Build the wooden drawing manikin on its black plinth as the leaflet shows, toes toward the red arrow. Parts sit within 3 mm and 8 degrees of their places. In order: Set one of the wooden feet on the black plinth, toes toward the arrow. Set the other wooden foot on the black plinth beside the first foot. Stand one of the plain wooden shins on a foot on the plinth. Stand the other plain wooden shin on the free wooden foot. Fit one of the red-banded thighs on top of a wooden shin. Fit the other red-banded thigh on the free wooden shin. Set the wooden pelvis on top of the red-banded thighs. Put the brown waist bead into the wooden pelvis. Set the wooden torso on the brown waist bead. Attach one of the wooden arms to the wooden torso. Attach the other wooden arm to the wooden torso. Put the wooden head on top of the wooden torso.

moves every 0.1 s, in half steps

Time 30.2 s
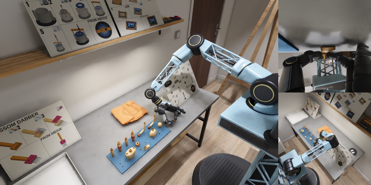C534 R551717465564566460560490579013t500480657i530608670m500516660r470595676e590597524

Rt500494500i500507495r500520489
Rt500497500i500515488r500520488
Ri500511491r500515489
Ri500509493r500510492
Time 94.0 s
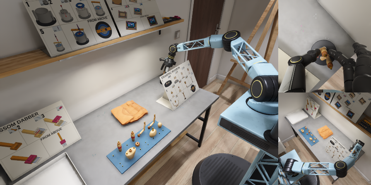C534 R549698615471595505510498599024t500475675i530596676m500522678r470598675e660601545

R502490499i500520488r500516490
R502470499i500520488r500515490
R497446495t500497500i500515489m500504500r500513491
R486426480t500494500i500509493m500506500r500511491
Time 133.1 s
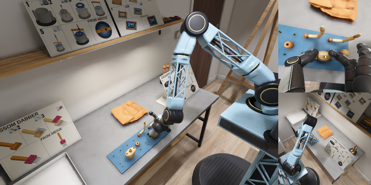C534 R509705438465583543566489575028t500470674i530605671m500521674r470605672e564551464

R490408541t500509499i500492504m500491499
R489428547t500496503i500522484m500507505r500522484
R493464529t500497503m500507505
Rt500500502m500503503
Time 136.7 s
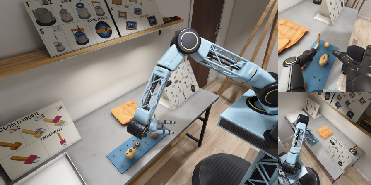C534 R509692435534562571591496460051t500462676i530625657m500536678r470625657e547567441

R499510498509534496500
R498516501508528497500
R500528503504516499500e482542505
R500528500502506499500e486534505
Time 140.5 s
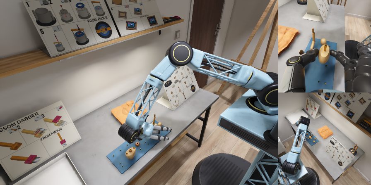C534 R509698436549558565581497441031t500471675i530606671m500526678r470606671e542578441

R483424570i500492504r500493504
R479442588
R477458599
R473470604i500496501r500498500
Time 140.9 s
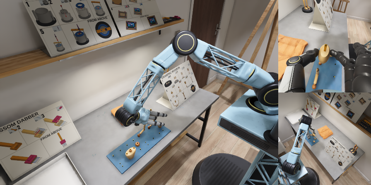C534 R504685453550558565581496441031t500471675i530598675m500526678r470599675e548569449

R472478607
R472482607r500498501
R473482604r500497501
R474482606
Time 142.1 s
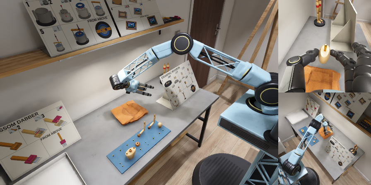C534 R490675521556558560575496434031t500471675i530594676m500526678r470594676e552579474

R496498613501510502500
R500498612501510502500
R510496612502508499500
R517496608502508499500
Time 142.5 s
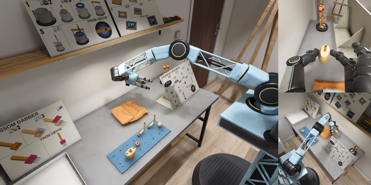C534 R490674545560558555570496428031t500471675i530594676m500526678r470594676e552590482

R529494607501508502500
R539490605501508502500
R552484598503508500500
R561480587503508500500
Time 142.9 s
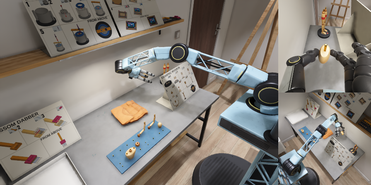C534 R498672567564558551565496424031t500471675i530594676m500526678r470594676e556597491

R572476579500508500500
R580472573500510500500
R585472565500510500500
R588472560500510500500
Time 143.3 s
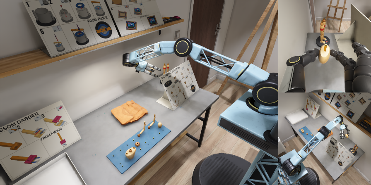C534 R514667583567557547559496419031t500471675i530594676m500526678r470594676e565591500

R591468556500510500500
R588470553500510500500
R580472549500508500500
R571476543
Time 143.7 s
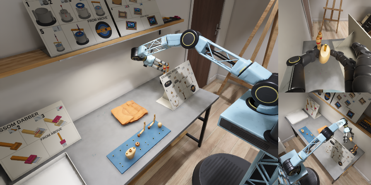C534 R532661594570557542554496416031t500471675i530594676m500526678r470594676e577582508

R558480535500502500500
R543484526
R526490516
R512496506
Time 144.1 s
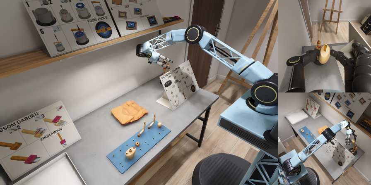C534 R542658600570558542553496415031t500471675i530594676m500526678r470594676e583577511

hold
hold
R510502515
R519506531
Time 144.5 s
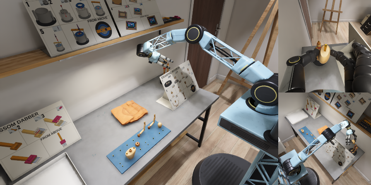C534 R543658601570557542553496415031t500471675i530594676m500526678r470594676e583577511

R528510544502500499500
R529512548
R529512548
R525512543
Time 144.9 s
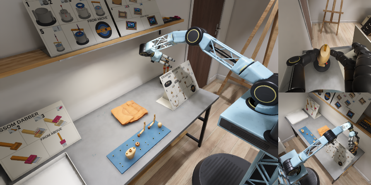C534 R549660611571557542553496415031t500471675i530594676m500526678r470594676e585581515

R518512529
R509516513
R503510505
hold
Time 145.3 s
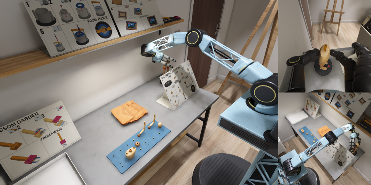C534 R551663615571557542553496415031t500471675i530594676m500526678r470594676e586584517

hold
hold
R501500502
R501502502501500502500
R500504500501500504500
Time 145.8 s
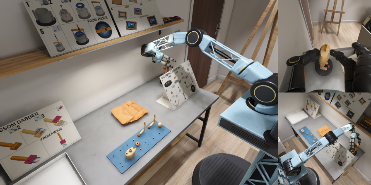C534 R551663615570557542553498415031t500471675i530594676m500526678r470594676e586584517

R500506500
R502506499
R500510500
R500510500
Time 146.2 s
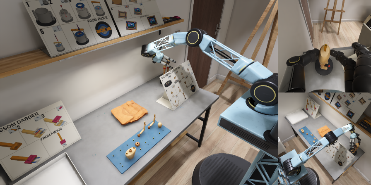C534 R551665615570558542553498415031t500471675i530594676m500526678r470594676e587584517

R500512500
R500512500
hold
R500500500
hold
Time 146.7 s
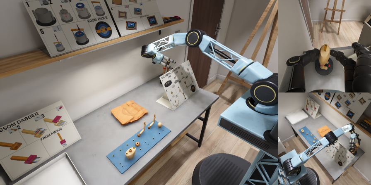C534 R551666615570558542553498415031t500471675i530594676m500526678r470594676e587585518

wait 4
Rt500511497m500483495
Rt500504499m500494499
Rt500499500m500501500
hold
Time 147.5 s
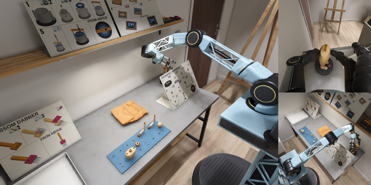C534 R551666615570558542553498415033t500470676i530594676m500527678r470594676e587585518

Rt500499500
Rt500499500m500500499
Rt500497500i500502499m500503500r500502499
Rt500494500i500511495m500506500r500511494
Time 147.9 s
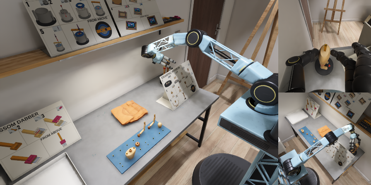C534 R551667615570558542553498415037t500469676i530594676m500529678r470594676e587585518

Rt500494500i500520489r500520489
Rt500497500m500503500r500518490
R498496497i500515490r500514491
R483486490i500511492r500512491
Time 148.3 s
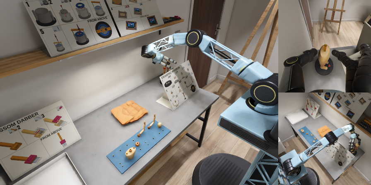C534 R551666615570558542553498415046t500464676i530614665m500534678r470614665e587585518

R465478478t500501500i500511492m500499500r500510492
R442484460498494501500m500498500
R427500444498486504500t500506499i500499500m500490498r500499500
R419514437498482504500t500502500i500501499m500498500r500502499
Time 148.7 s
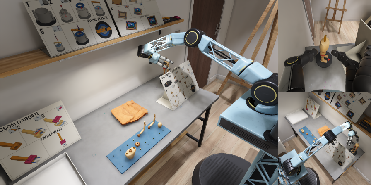C534 R540664608567559545557498418042t500465676i530623658m500531678r470623658e583583514

R417522434496482505500t500505499i500499500m500493499r500500501
R415530435496480505500t500500501i500503498m500503501r500503498
R418530435496480505500m500503501
R420532434496480505500
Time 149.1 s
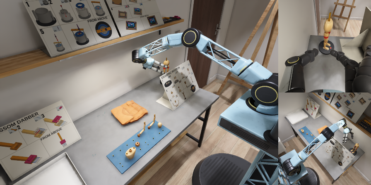C534 R523670594558562553568498427038t500467676i530625657m500529678r470624657e577581508

R417534434495482506500t500499500
R420532431493482505500
R423530429495480503500
R431526422496480505500
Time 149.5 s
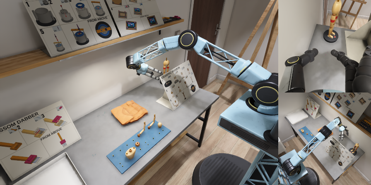C534 R505677579549566558578498437041t500467676i530625657m500531678r470625657e570583502

R433522415496480505500
R441516409495480503500
R448514405493480505500
R457506401493482505500
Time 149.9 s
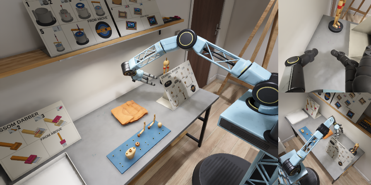C534 R492681560538569562586498449041t500466676i530625657m500531678r470625657e566579495

R465502398493482505500
R472500393495482503500
R479494393494480502500e498454462
R482492391492480503500
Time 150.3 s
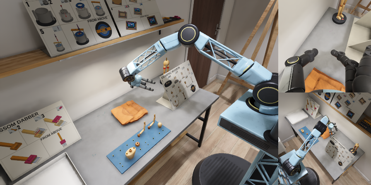C534 R486681538527572564592499462041t500466676i530625657m500531678r470625657e565570488

R485490391492482503500
R485492391494482502500
R485494391494482502500
R486494390491482501500
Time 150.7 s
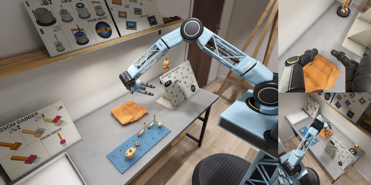C534 R482679515517575564597500475041t500466676i530625657m500531678r470625657e566562481

R488494392491482501500
R490498392494482502500
R492504391494482502500
R495506391493482500500
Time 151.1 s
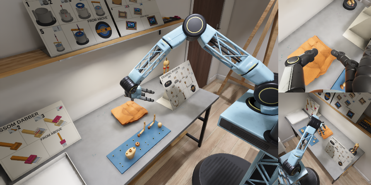C534 R480679492507578563599500489041t500466676i530625657m500531678r470625657e565557474

R495510391493482500500
R498514392493480500500
R499516391493480500500
R503518393493482500500
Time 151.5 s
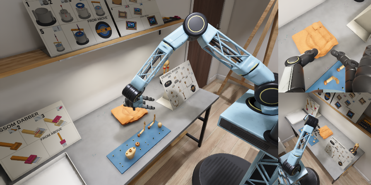C534 R479682468498580560600500503041t500466676i530625657m500531678r470625657e563555467

R505522392493482500500
R506526393494484499500
R506526393494486499500
R504528394
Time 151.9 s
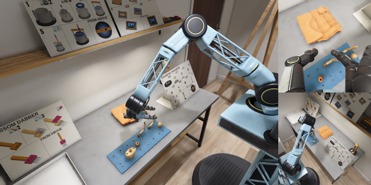C534 R480687446492583556599500515041t500466676i530625657m500531678r470625657e559556459

R504528394
R505530396
R504532402
R504536419
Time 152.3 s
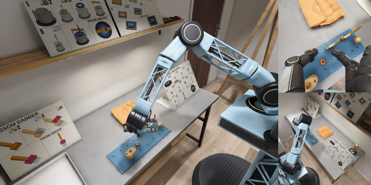C534 R481694424491583555599500516041t500466676i530625657m500531678r470625657e551562448

R504538439
R503542466
R501538487
R500524500
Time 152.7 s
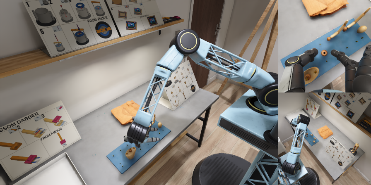C534 R482702415492583555599500515041t500466676i530625657m500531678r470625657e546568442

hold
hold
hold
hold
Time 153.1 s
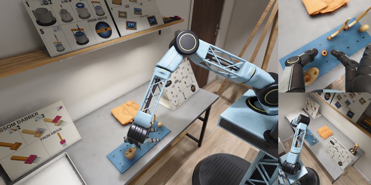C534 R482703415491583555599500516041t500466676i530625657m500531678r470625657e546569442

R501516502
R501532502
R498546501
R500546500
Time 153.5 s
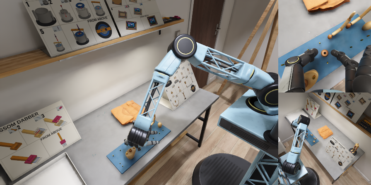C534 R482710416491583555599500515041t500466676i530625657m500531678r470625657e544573441

R502540499
R502530499
R500516500
hold
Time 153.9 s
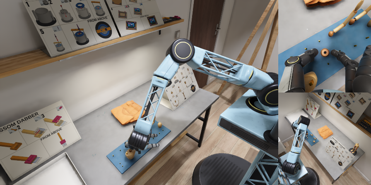C534 R482715415491583555599500516041t500467676i530625657m500531678r470625657e542577440

hold
Rt500501500m500498500
Rt500505500m500495500
Rm500495500
Rm500495500
Rt500505500m500495500
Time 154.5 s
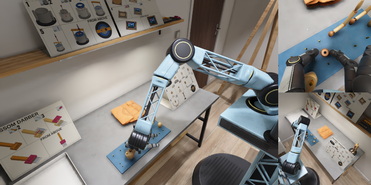C534 R482715415491583555599500516033t500470676i530625657m500526678r470625657e542577441

Rt500505500m500495500
Rt500505500m500495500
Rt500506500m500495500
Rt500504499m500495498r500499500
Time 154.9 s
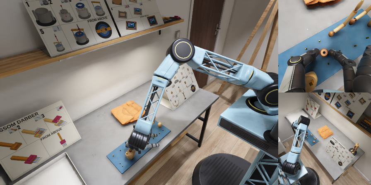C534 R482715415491583555599500516027t500472677i530625657m500522679r470625657e542577441

Rt500508497i500496503m500489495r500496503
Rt500512496i500492507m500483493r500493506
Rt500512496i500492506r500492506
Rt500513496i500492506m500484494r500492506
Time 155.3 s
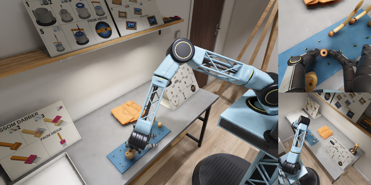C534 R482715415491583555599500516024t500473676i530617664m500520677r470617663e542577441

Ri500492506r500492506
Ri500492505r500492505
Ri500492505r500492505
R501496502i500492505r500492505
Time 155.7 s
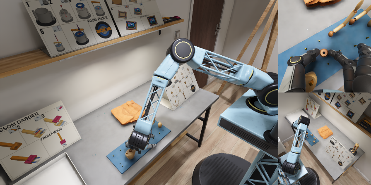C534 R482715415491583555599500516024t500473676i530607670m500520677r470609668e542577441

R501478502i500492505r500492505e506490508
R501454504t500510496i500492505m500486495r500492505e514472512
R507430520500498500500t500509497i500494503m500488496r500492505e528448522
R514416537500494500500t500506498m500493498r500493503
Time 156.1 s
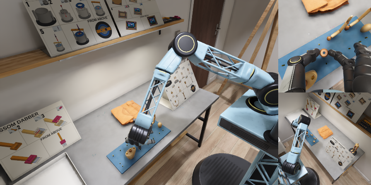C534 R483705418490583555599500517024t500473676i530598675m500521678r470600674e545571443

R522418560500494500500i500499500m500492498r500496502
R528426575500494500500i500498500m500492498
R530434581500494500500i500498501m500490497r500498500
R532436585502494499500m500491497r500498500
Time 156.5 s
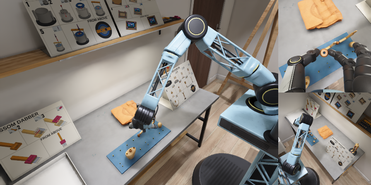C534 R488689434487583554598501522025t500473676i530596676m500521678r470595676e557555453

R534438586502494499500m500492497r500499500
R535440588500494500500t500505499i500501499r500502499
R536440590500494500500
R535440588499494498500
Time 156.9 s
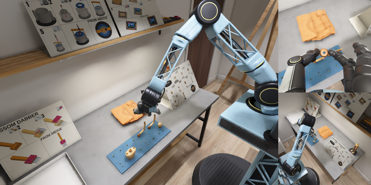C534 R496677452484583554596501527025t500473676i530597675m500521678r470596675e573541463

R534442586499494498500
R535442588502496499500t500506498m500492498
R534440591502496499500t500507498i500499501m500490497
R533442589500494500500m500491498r500500501e582454523
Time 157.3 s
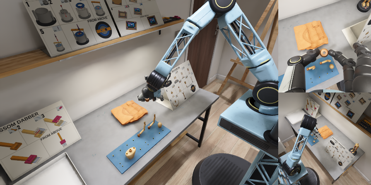C534 R502664471483583553595500531025t500473676i530597675m500521678r470597675e590529468

R534444591500494500500t500506498e583456520
R536446590500494500500t500507498m500489497r500499501e581460512
R534446591502494499500t500509497i500499500m500487495r500498501
R535448592500494500500t500507498i500498500m500489496
